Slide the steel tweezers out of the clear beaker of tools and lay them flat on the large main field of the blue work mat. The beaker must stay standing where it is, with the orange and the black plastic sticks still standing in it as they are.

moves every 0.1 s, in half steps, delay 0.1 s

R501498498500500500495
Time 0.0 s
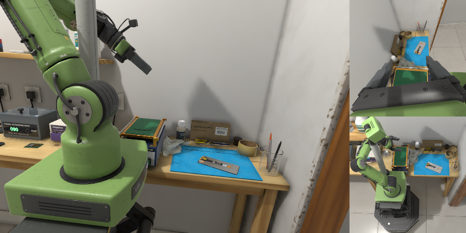C517 R475509429577562514516502401094e408459362

R486494498504502501500
R461488498508504500476
R433482497515506500500
R410478495520510501477
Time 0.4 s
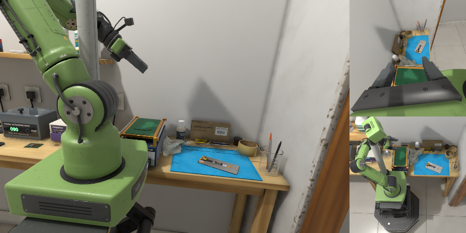C517 R468507429577562515513508401070e405460359

R399476492523510500500
R395476489525510500476
R395476481524510502500
R397476475526510503484
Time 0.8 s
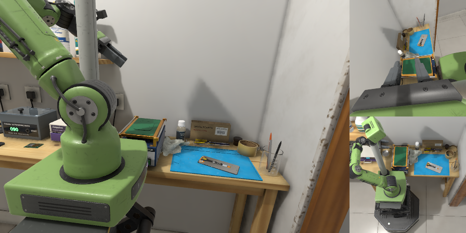C517 R446502427578560520507525403032e398465351

R402474464528510503500
R404474454528510503500
R414474442528510505500
R426476429528510505500
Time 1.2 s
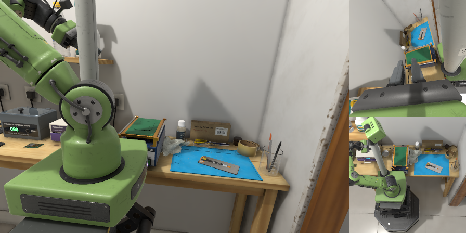C517 R426497418578557527500543410022e393472340

R442476414527512507500
R453476403527512509500
R469478399524514510500
R482480394524514510500e489554433
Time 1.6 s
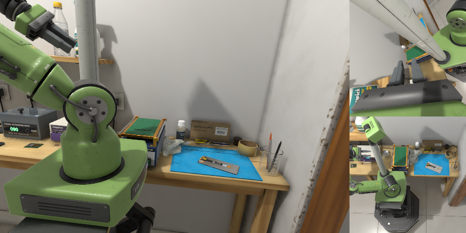C517 R417493402576556532491558419022e391478329

R495484391524514512500e492560434
R508486392525514517500
R529488398524518521500
R550488410523520525500
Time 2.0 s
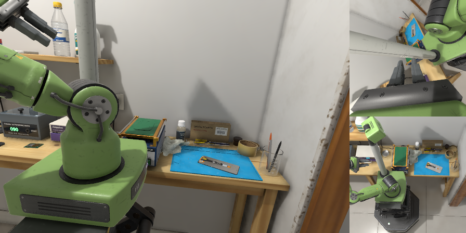C517 R416490380573559535477569431022e391488314

R570488431518522527500
R586488454513522530500
R597490478511524530500
R606492497507524529500
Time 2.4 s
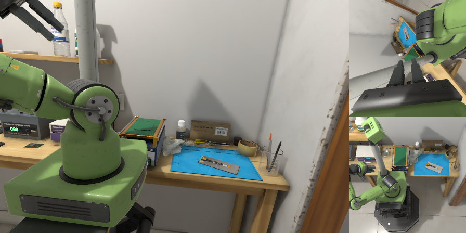C517 R433488367564570532451569446022e397489306

R609494510505524528500
R611498519503522528500
R611500525502522523500
R610504529501520521500e581416530
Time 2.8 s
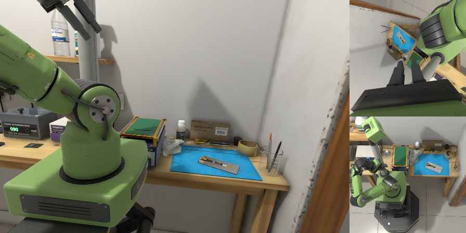C517 R455487371553581525431558457022e411472308

R610506531501520519500e582422536
R611510533501520519500
R611510535500518516500
R608514537500516515500
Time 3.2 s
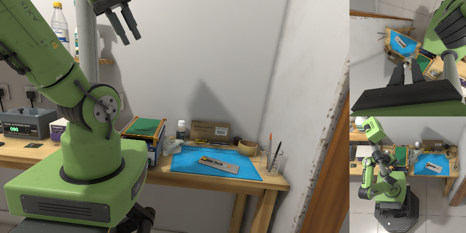C517 R477489378544588518418547467022e426457316

R610518537503516513500
R609522535503516513500
R609524535505516512500
R609526535505514512500
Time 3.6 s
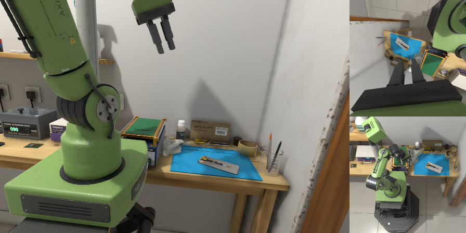C517 R498494386536592515411538477022e440449329

R607530532507512512500
R608534528508512510500
R606536528510512509500
R606538528512512509500
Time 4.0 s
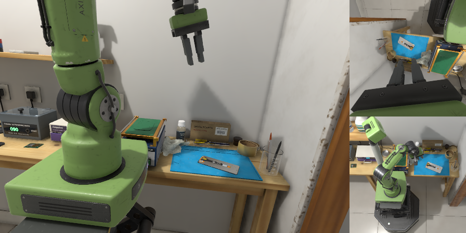C517 R520501394529594516406531487022e453445344

R603540527512512509500
R597540523513510507500
R582534517513508505500
R562528508511506505500
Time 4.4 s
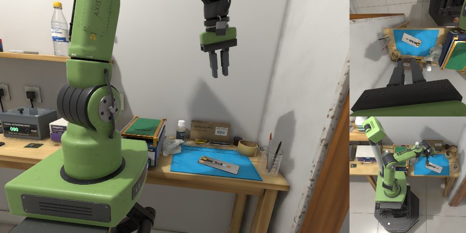C517 R540509400524595521403525496022e466446364

R538518504509504504500
R518508501
R506502500
hold
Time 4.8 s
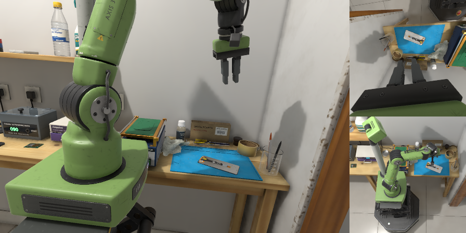C517 R545512400522594524403523498022e473448367

R499498498
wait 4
R495496497
hold
hold
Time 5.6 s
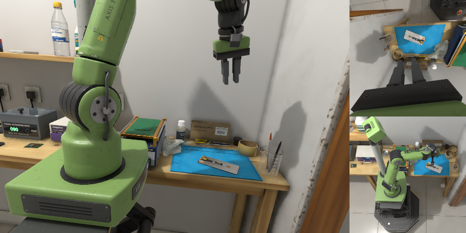C517 R545511400522594525403523498022e473448367

hold
R518508503502502501500
R542520505506502502500
R566536509512504503500
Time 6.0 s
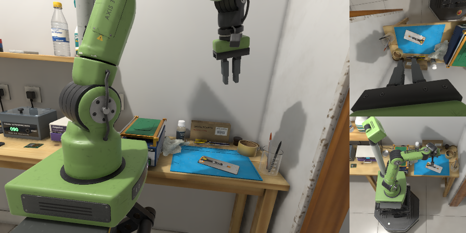C517 R547513401522594525403523499022e477450369

R580544511517508505500
R586548512521510506500
R588546513521510506500
R588546513523510506500
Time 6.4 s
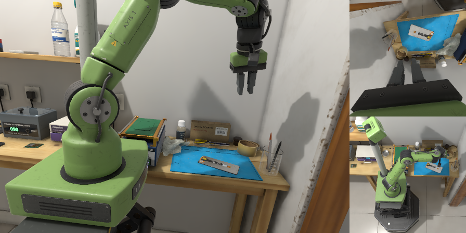C517 R561521403520592533402519505022e492457370

R588548513523510506500
R585552514523510506500
R583558515521510506500
R575564515521510506500
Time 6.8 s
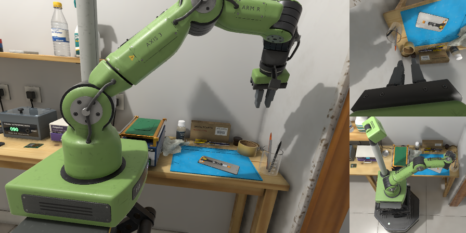C517 R579531407518588545402512515022e513472364

R566572515521510506500
R554578514518508503500
R541578511512506501500
R527564509
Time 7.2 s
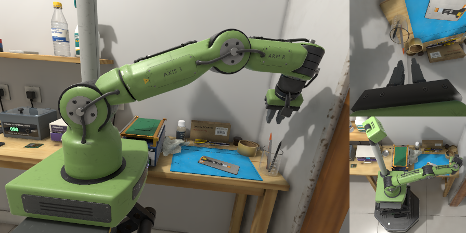C517 R595549410517581556403505522022e528498358

R515546506
R505524503502500499500
R500510500
hold
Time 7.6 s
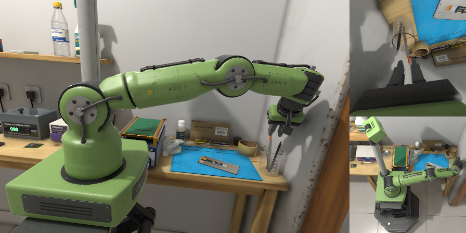C517 R598557412517580558403504523022e530504358

hold
hold
R498510501
R499522504498500499500
R500534506
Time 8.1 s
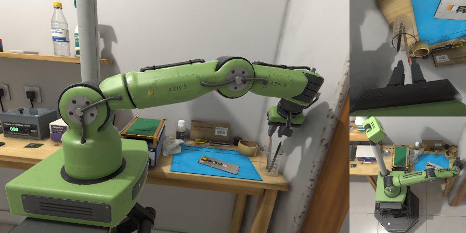C517 R598558412517580558403504523022e530505359

R500536508
R500536508e506532510
R500532506
R498524506
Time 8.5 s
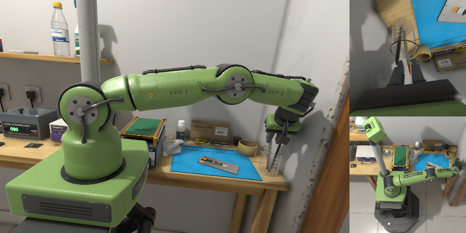C517 R599567414517580557403505523022e532511361

R499516504500500500500
R498506501
hold
hold
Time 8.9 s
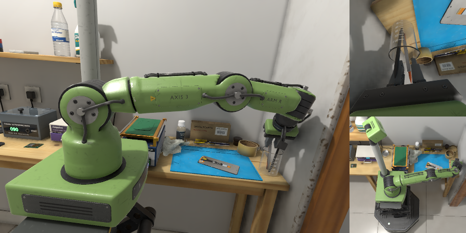C517 R599571415517580557403504523022e532513361

R496496499500500500497
hold
hold
hold
hold
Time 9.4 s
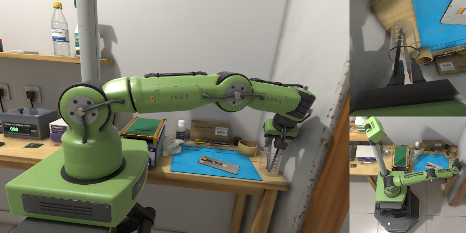C517 R599570415517581557403504523019e532513361

R497498497500500500497
hold
R496498499500500500497
R496496499
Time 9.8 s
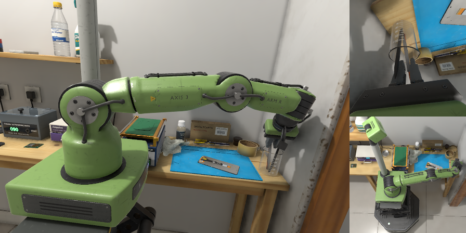C517 R599571415517581557403504523013e532513361

R496496499501500498497
hold
R496496499500500500497
hold
